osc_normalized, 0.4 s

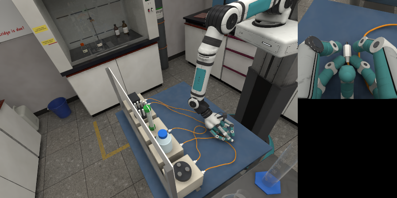R 415 317 15, -41 69 -60, 75 -12 -65, 25, tips 0 -28 146, 27 -9 147, 8 9 147, 12 -17 93, -11 -4 147. Base. Camera 799 718 775, -4 -75 -66, -96 20 -18

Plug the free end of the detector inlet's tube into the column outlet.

[0.000, 0.000, 0.000, 0.000, 0.000, 0.000, 0.73, 0.000, 0.000, 0.000, 0.000, 0.000, 0.000, -0.030, -0.008, -0.006, 0.000, 0.000, 0.000, 0.019, 0.005, 0.000, 0.000, 0.000, 0.000]
